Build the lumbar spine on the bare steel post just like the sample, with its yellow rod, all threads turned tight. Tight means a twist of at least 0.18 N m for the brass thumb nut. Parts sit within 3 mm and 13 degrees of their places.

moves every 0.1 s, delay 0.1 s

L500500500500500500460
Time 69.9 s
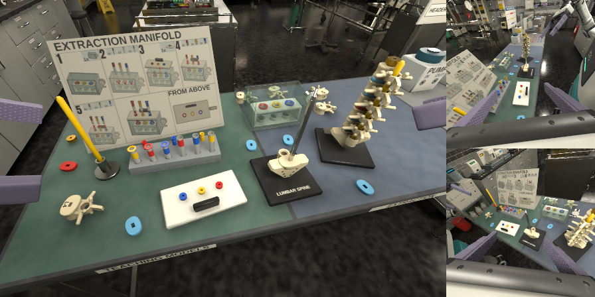C546 R562539301437567539573533560128e636545230 L450541289572554543554496416128e371572246 E505546

L504503504499502500460
L511507511499504500460
L520513520498508501460
L527518527497511502470
L525517525497510501500
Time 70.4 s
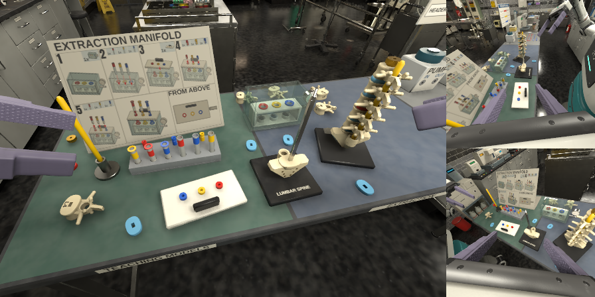C546 R562539301437567539573533560128e636545230 L454544294574556537548494412080e370570246 E505546

L517512517498506501500e490472499
L511507511500504501500e492473498
L510505510500504501500e493473500
L510506510499503501500e494469500
L509506511499502501500e497477504
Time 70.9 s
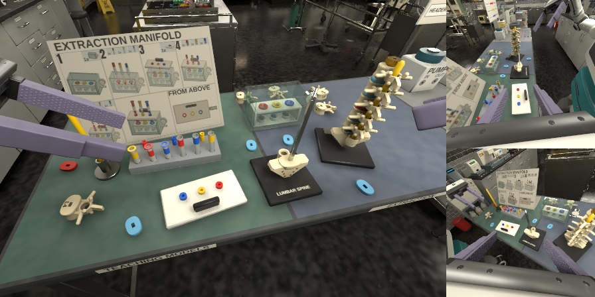C546 R562539301437567539573533560128e636545230 L464550303577559525536492407069e365553246 E505546

L510507512499503501500e505499520
L515509517499505502500
L520513521498506504500
L524514524498506506500
L528515527498506509500
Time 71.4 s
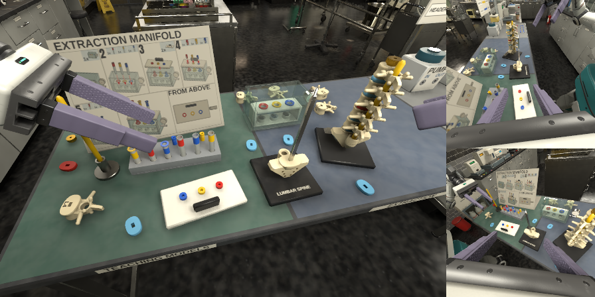C546 R562539301437567539573533560128e636545230 L473556312575564515528490404069e371555262 E505546

L531517531499507512500
L532518534500506514500
L532517534501504514500
L532517533501503514500
L531519533501503513500
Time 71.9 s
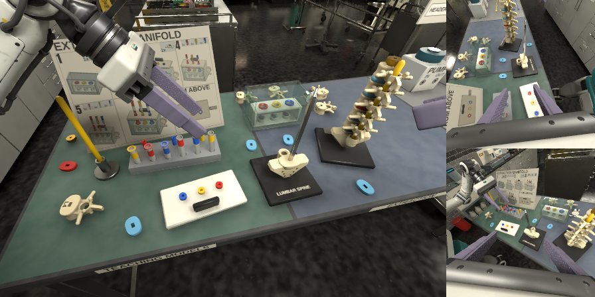C546 R562539301437567539573533560128e636545230 L488564328561579507519494402069e395556291 E505546

L531521533502503511500
L531523532502504509500
L531525531502504507500
L531528530502504505500
L530531529501504503500
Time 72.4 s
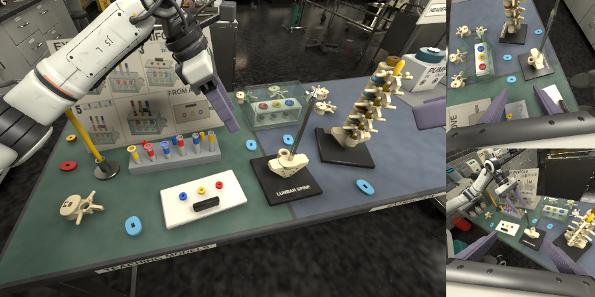C546 R562539301437567539573533560128e636545230 L507578347543590503511499401069e421550304 E505546

L527533525501503501500
L522534518501502500500
L515533512501501500500
L509526507
L505519502
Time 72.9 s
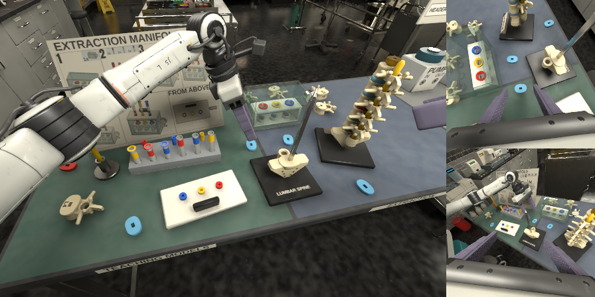C546 R562539301437567539573533560128e636545230 L519595357540592502505500400069e439551306 E505546

L502511500
L501504501
hold
hold
hold
L502506500500501500500
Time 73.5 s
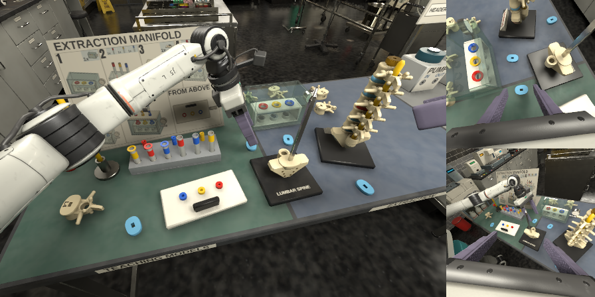C546 R562539301437567539573533560128e636545230 L520599358540591502506500400069e439554306 E505546

L504513500500502500500
L505519500
L505521500500501499500
L504518500
L502512501
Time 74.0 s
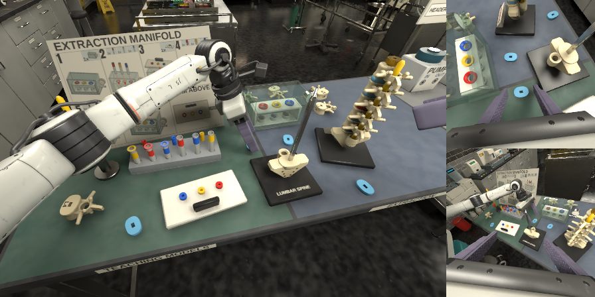C546 R562539301437567539573533560128e636545230 L522606357541591501503500400069e441557305 E505546

L501506501
L501503500
hold
hold
hold
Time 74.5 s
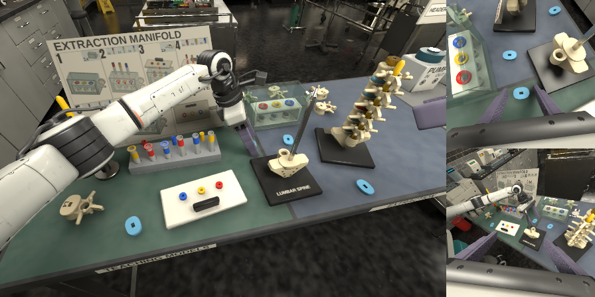C546 R562539301437567539573533560128e636545230 L523610358541591501503500400069e442558304 E505546

L500499500500500500460
L500499500500500500460
L500500500500500500460
L500500500500500500460
L500500500500500500490
L500500500500500500490
L500495500500500500490
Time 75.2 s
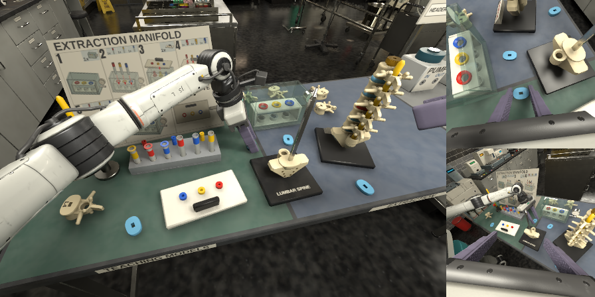C546 R562539301437567539573533560128e636545230 L523610358541591501503500400043e442558304 E505546

L499484499
L495472496501501500500
L490464491501503500500
L484461484501505499500
L478462479500507498500
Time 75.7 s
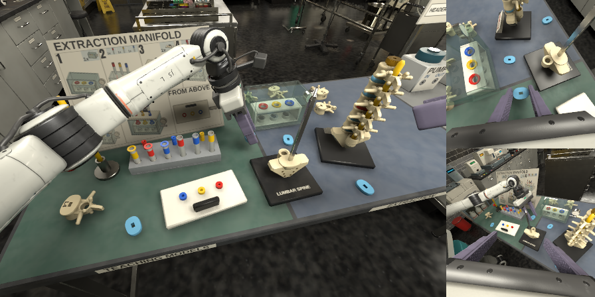C546 R562539301437567539573533560128e636545230 L521599356541591502501501400043e438554305 E505546

L475465476500507498500e471498497
L474466474500507499500
L473467473500506499500
L472467473500506499500
L471468472499505500500
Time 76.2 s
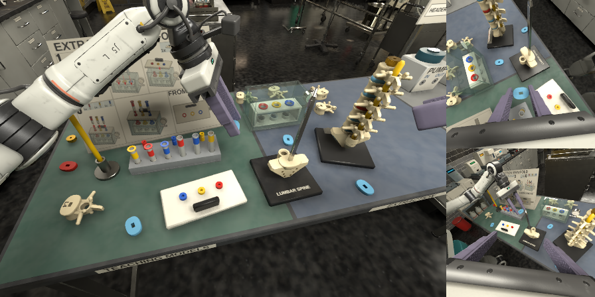C546 R562539301437567539573533560128e636545230 L506578341544590499489504401043e422551304 E505546

L472469472498504500500
L473469471498503501500e474481493
L474468470498502501500e473474492
L476467469498501501500e475472491
L479467468498501501500e479473490
